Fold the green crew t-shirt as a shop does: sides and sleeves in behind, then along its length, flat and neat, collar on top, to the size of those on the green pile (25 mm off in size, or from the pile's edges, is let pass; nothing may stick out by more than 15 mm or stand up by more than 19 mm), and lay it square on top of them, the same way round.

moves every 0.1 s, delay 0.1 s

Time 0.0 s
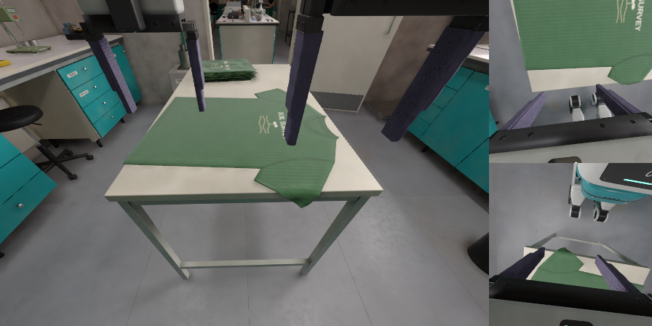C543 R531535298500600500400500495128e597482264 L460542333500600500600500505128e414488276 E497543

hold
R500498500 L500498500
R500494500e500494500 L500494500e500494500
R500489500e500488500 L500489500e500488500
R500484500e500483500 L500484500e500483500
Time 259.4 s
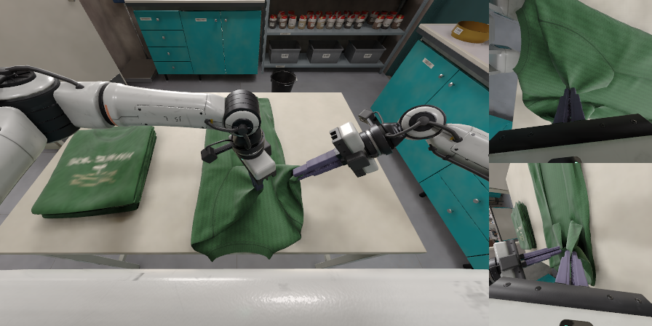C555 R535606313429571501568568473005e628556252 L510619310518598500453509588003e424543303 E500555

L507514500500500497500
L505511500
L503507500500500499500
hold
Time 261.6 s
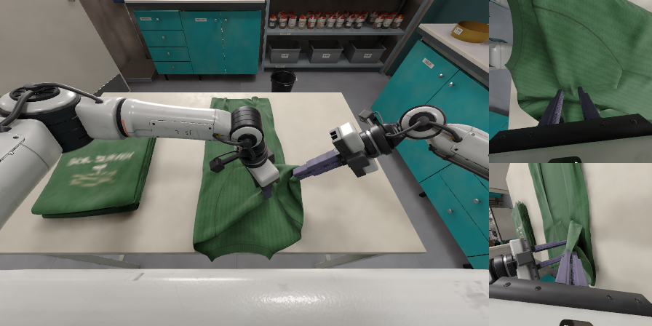C555 R535606313429570501568568473005e628556252 L514624310521598500452510587038e426546303 E500555

L498484500499498502500
L497483500500498502500e498487501
R498498499500500499500 L495484500499498501500e498486501
R496497497500501498500 L495485501499497501500e498488501
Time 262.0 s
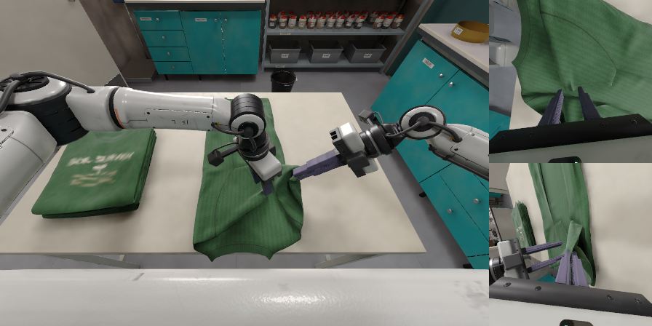C555 R535607313429571501568568473005e627556252 L512617310519598500449510585038e425541303 E500555

R493495496499501497500e500497504 L494488501499496502500e497493500
R491493495499502496500 L492489502499494502500
R488492493499502495500 L488491502499492502500
R486492492498502494500 L483492502499491502500
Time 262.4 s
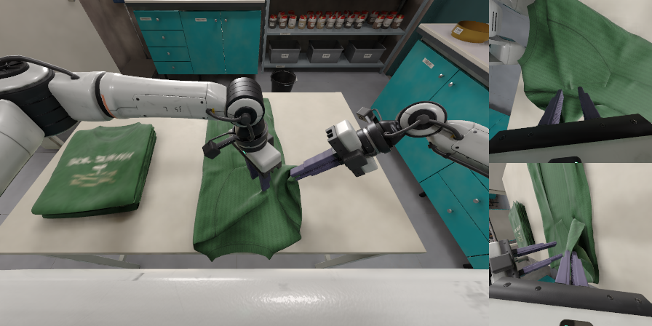C555 R531604311433574502571564470005e627555255 L509611311516599500442510581038e423537303 E500555

R484493492498503493500 L478492503499490502500
R483495492498503493500 L474492504499490502500
R482497492497503493500 L470492504498490502500
R482498492497503493500 L468493505498490502500
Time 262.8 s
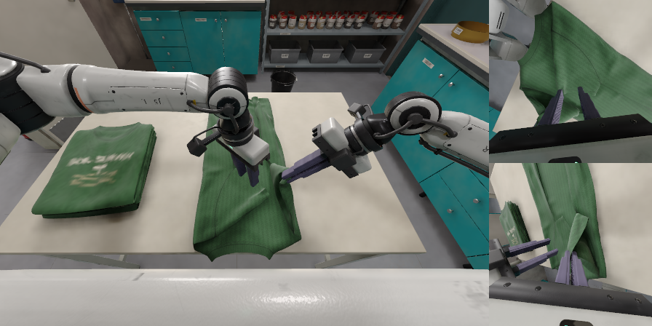C555 R524601307441581502576555465005e623555263 L499608313513599500430509571038e414535301 E500555

R482499493498503493500 L466494506499490502500
R482500494498503493500 L465495505499490502500
R481501493498503493500 L465496505498490502500
R481502494498503492500 L465496506498490503500
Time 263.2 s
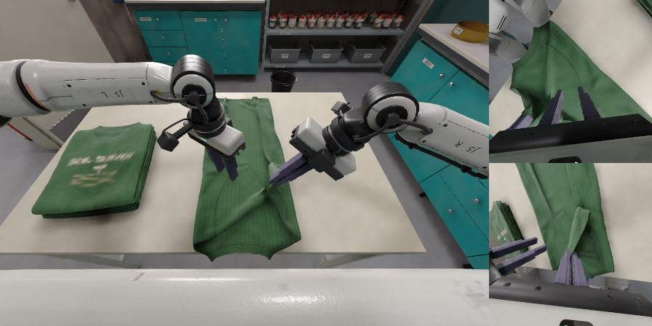C555 R516601304451587501579546459005e615557274 L483605315511599500420509559038e402533296 E500555

R480505495498503492500 L466497506499490503500
R478509496499503493500 L468498506499490502503
R478512496499503493500 L471499507499490502500
R478514496499504493500 L474500507499490502500
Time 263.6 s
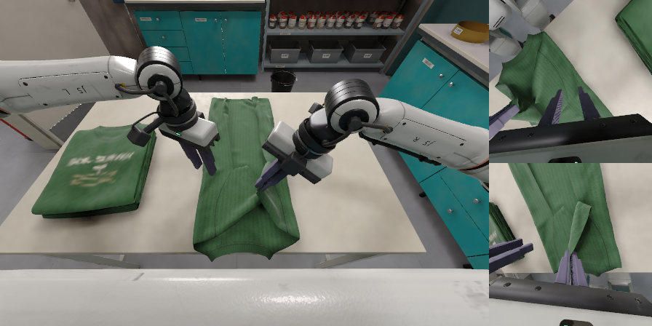C555 R506604302461592501582535454005e602558285 L469604318508600500411507545039e393532290 E500555

R479515496499504493500 L475500508499490502500e487495490
R481516496499503493500 L475500509500490502500
R482515497499502494500 L476500510500491502500
R483514498499502495500 L476501511499491502500
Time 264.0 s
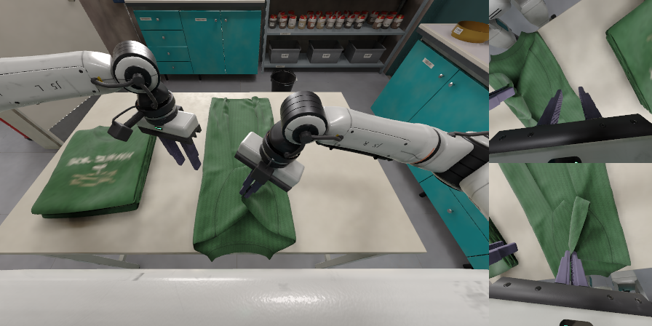C555 R497610301471596501583525450005e588560292 L458604322505600500405505531041e387531286 E500555

R485514498499502496500 L477502513499490502500
R486515498500502496500 L478503513500490502503
R487515498500501496500 L478503513500490502500
R488515498500501497500 L479502513500490502500
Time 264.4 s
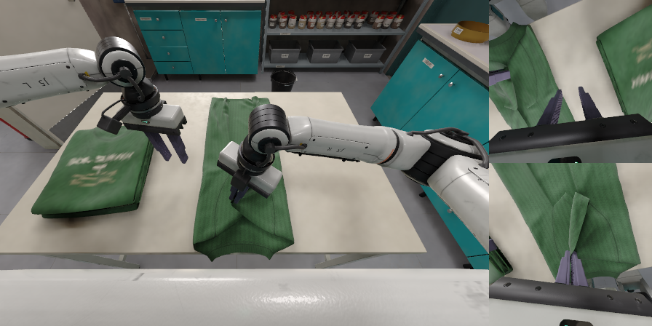C555 R490617300478598501583519447005e578563295 L447604328503600500401503516041e385531283 E500555

R491513499500501497500 L482503513500491502500
R494511500500501498500 L485503511500493502500
R495507500500501499500 L489502508500495501500
R497505500500500499500 L493502505500497501500
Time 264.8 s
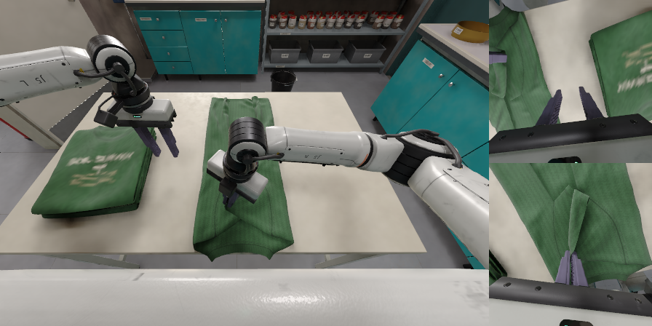C555 R487623300482598501583516446005e574565295 L440606333500600499400500504044e384532283 E500555

R498502499500500499500 L497501503
L499500501501499500500
R500500500
L500500500500500500500
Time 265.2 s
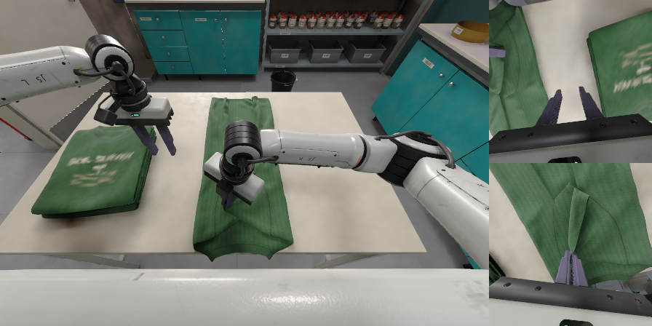C555 R486623299482598501583515446005e572565295 L438606334500600500400500501044e384532283 E500555

hold
hold
hold
R497502502499500497510
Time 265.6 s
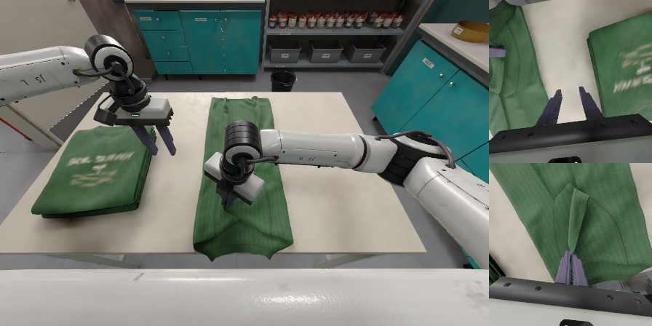C555 R486623300482598501583515446005e573565295 L439606334500600500400500501044e384532283 E500555

R494504503499500494522
R494505504500500493500
R495505504500500493526
R495504506
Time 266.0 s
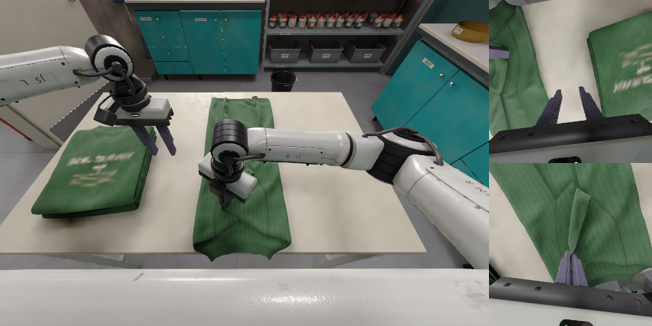C555 R484625301491600500584508446016e564563297 L439606334500600500400500502044e384532283 E500555

R493503509
R492502512
R490501513
R489501514500500500500
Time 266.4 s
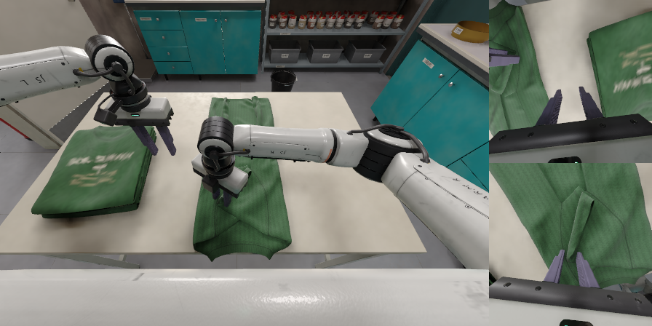C555 R481627305493600500584505446031e561563297 L439606334500600500400500502044e384532283 E500555

R488501515
R487501515
R487501513
R488500512
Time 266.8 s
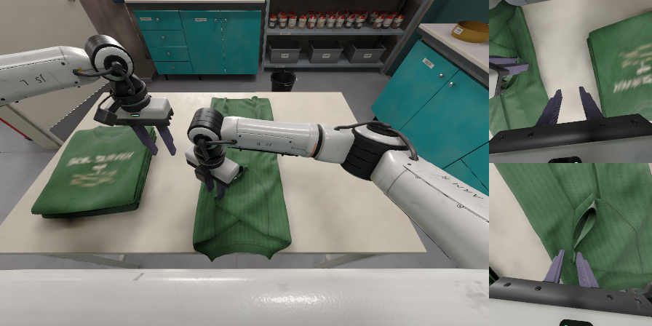C555 R475627312493600499584505446031e553561298 L439606334500600500400500502044e384532283 E500555

R489499510
R490495507
R494489505
R501480502
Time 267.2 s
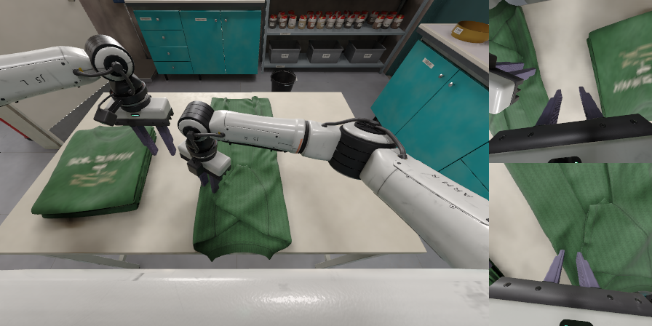C555 R471626315493600499584505446031e549560298 L439606334500600500400500502044e384532283 E500555

R509472500
R521470501
R531472503500500500504
R538480505
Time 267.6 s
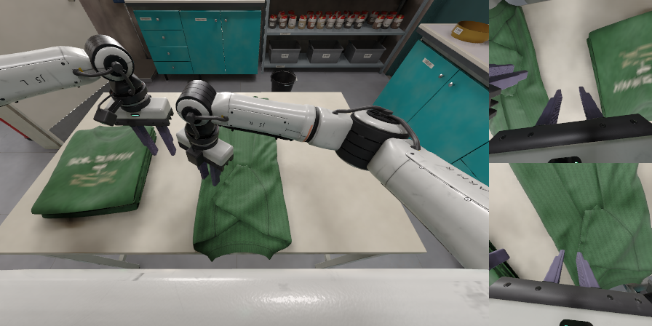C555 R477614316493600500584506446031e557554300 L439606334500600500400500501044e384532283 E500555

R540487506
R537493506
R530497505
R517499503
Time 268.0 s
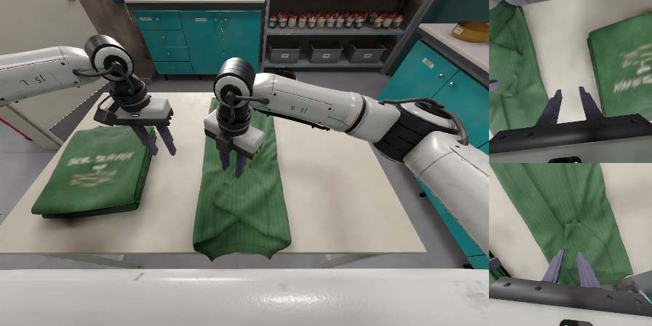C555 R494608319493600500584506446035e572553299 L439606334500600500400500502044e384532283 E500555

hold
R500500500
hold
hold
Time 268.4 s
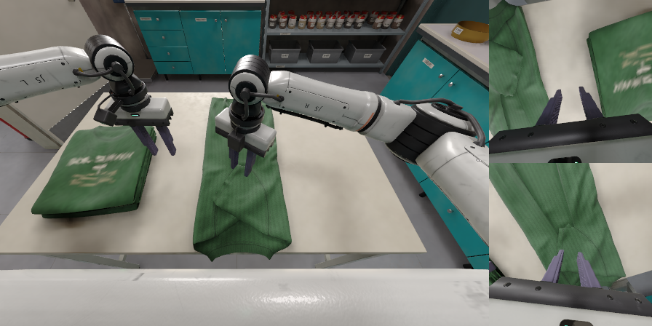C555 R496608319493600500584506446035e573553299 L439606334500600500400500501044e384532283 E500555

L500499500
R500499501e500500501 Le500501500
Re500503502 Le500504500
Re499506502 Le500507499
Re499507502 L500499500e500508499
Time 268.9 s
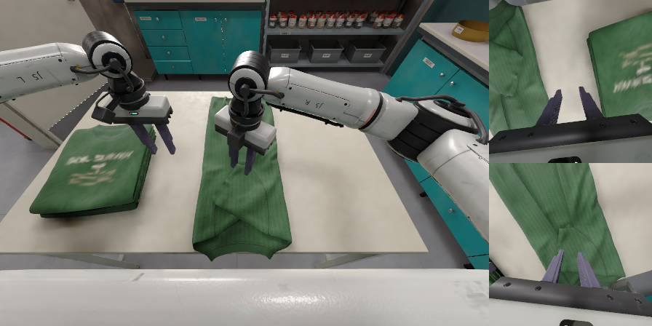C555 R496605319493600500584506446035e572551300 L439603334500600500400500502044e384531283 E500555

Re499508502 Le500509500
Re498509502 Le500511500
Re498509502 Le500512500
Re498509502 Le501512500
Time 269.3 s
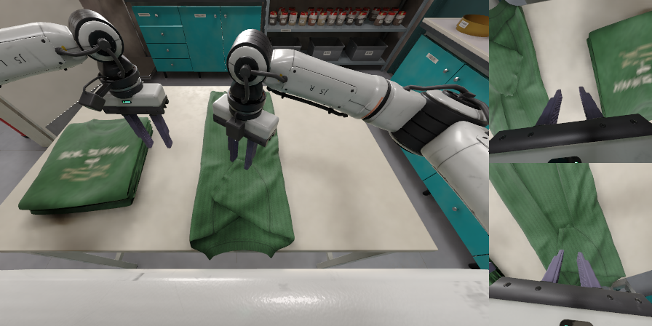C555 R497598319493600500584506446035e572548301 L439596334500600500400500502044e384528282 E500555

Re498510502 Le501512500
Re497510502 Le501512500
Re497508502 L500500500e501511500
Re498507501 Le501510500
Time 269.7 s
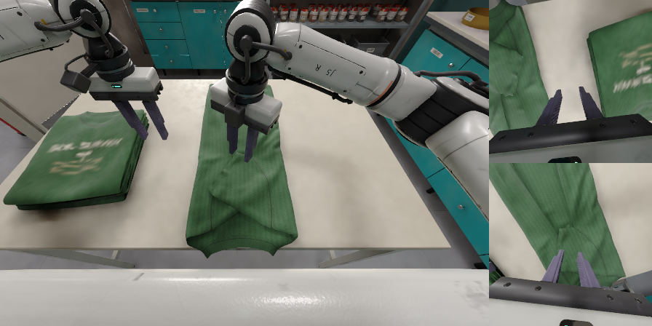C555 R497589319493600500584506446035e571543302 L439587334500600500400500501044e384525282 E500555

R500501500e498506501 Le501508500
Re499505501 Le501506500
L500501500
hold
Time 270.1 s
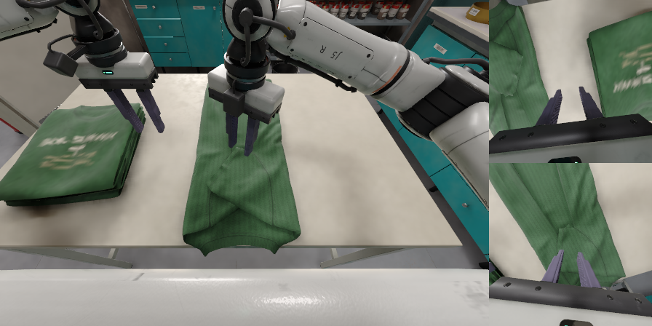C555 R497584319493600500584506446035e570540302 L439582334500600500400500501044e385522282 E500555

hold
hold
hold
hold
R501501502500498500500 L501501502500502500500
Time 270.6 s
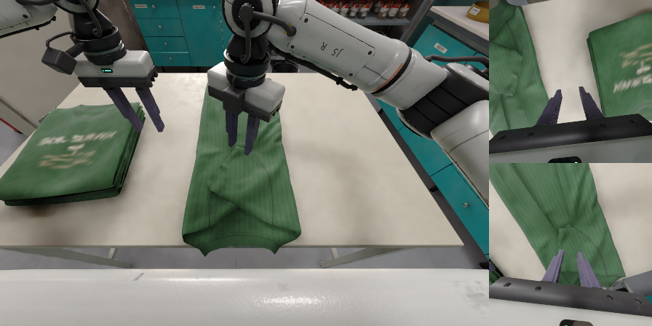C555 R497584319493600500584506446035e570540302 L439581334500600500400500501044e385522282 E500555

R502501505501494500500e503495500 L503501504501504499500
R503501509502491501500e509490499 L505502506502506498500
R504501512503488502503e510487499 L506502508502509498503
R505502514504485501500 L509503511502511498500
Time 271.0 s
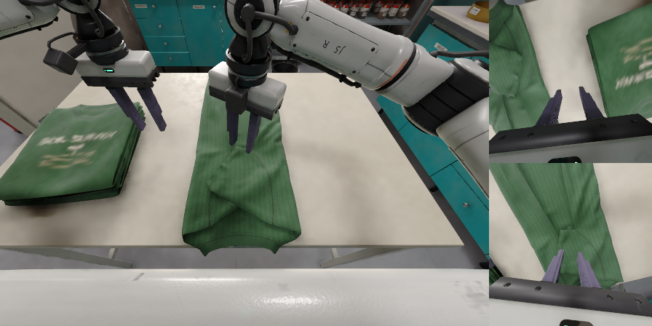C555 R498584322492600501589507455035e573536302 L440582336502600501400502509044e386523283 E500555

R506503516504483501505 L510504513502512498500
R506502517504482502500 L509503513503513497500
R506503517504482502507 L510503513503513497500
R506503517505482502500 L510503513503513497500
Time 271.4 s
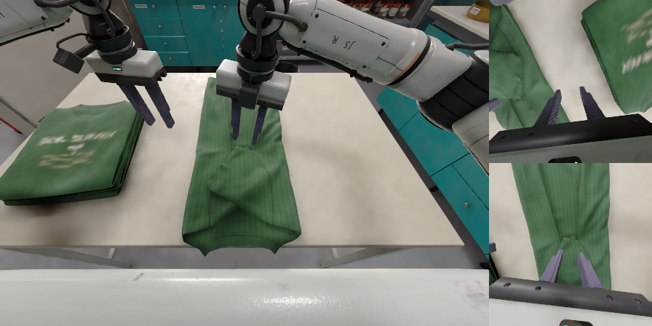C555 R500585329489599504597511480042e576536301 L444583341506600504404505528047e388524286 E500555

R506503517505482502500 L510503512503513497500
R506502516504482502500 L510503512503513498503
R506502516504482502503 L510503513502512498500
R505503517504483502500 L510503513502512497500
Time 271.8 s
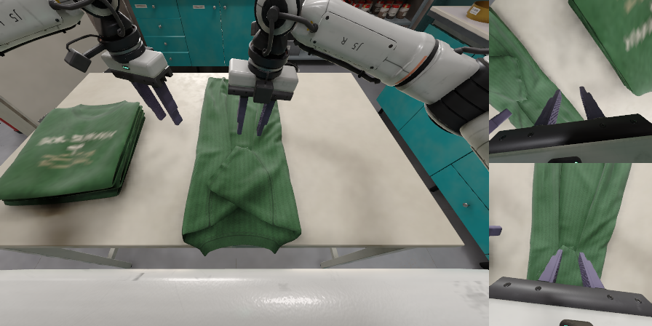C555 R503586337485599507599515509045e580537300 L449584347511599506412507547047e391526289 E500555

R505503517505483501500 L510503512503513497505
R506502517505482501500 L510503512503513497500
R506502516504482502504 L510503512503513497500
R506502516504482502500 L510504512503513497500
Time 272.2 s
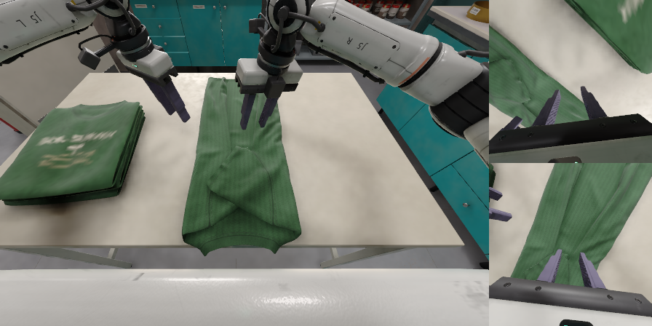C555 R506587344480598509592515537049e581538299 L454586353517598507424508564052e395528291 E500555

R505502516505482502500 L510503512503512497500
R505502516505482502500 L510502512503512497500
R506503516504482502503 L510503512503513498503
R506503516504482501500 L510504512503513498500
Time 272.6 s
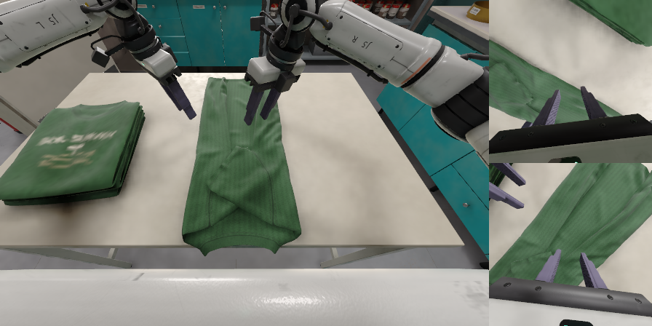C555 R508588351475596509577514562052e582539299 L458587358522597507438509578052e399530294 E500555

R505503516505482501500 L510503512503513497504
R505502516505482502500 L509502512502513497500
R506502516504482502503 L510503512502512497500
R506502516504482502500 L510503512503512498500
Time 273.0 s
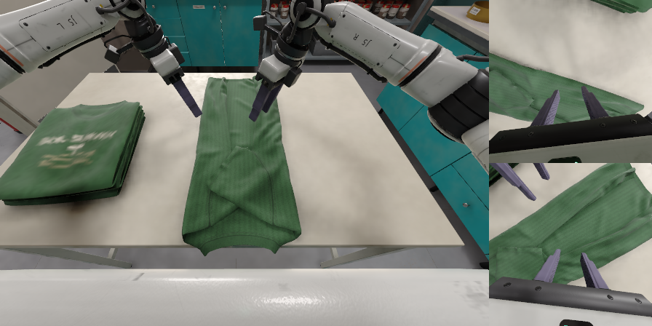C555 R511589358470595508557511581055e581540299 L463588363528596505456508589056e405532297 E500555

R505502515505482502500 L510503512503513498500
R506502515505483501500 L510503512503513497500
R506502516505483501504 L510503511503512497503
R505502516505482502500 L510503511503512497500
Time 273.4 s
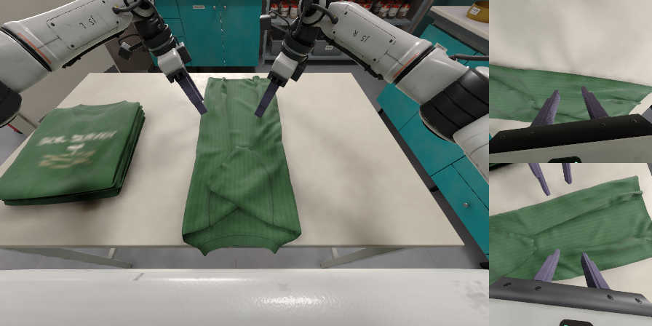C555 R513590364467594505536507593055e578540300 L467590368532595503472506596056e410533299 E500555

R506502515505482502500 L509503511503513498504
R506502514504484501500 L508503511503511498500
R504502512503487501500 L507502509502509498500
R503502508503490500500 L505501506502507499500
